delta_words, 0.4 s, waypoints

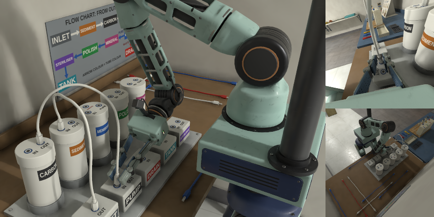R -105 537 642, -45 41 -79, -87 -2 49, 22. Base. Camera 626, 0 48 88, 100 -1 0

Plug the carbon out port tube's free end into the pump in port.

R right 1 up 2 tipaway 7 tipright 4 B500500500
